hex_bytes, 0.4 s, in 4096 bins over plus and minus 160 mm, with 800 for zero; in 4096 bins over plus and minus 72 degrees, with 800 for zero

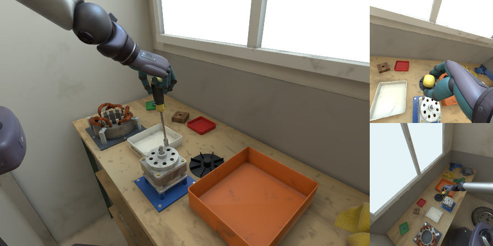R -89 219 569, -3 94 34, 97 -4 22, 26, tips 16 23 126, 23 64 124, 4 64 125, -10 40 66, -22 39 59. Base. Camera 1360, -3 51 86, 100 5 0

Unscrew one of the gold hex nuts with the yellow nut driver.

7F17FF81A800800800E1E800800800800800800800800800800800800800800800800800800
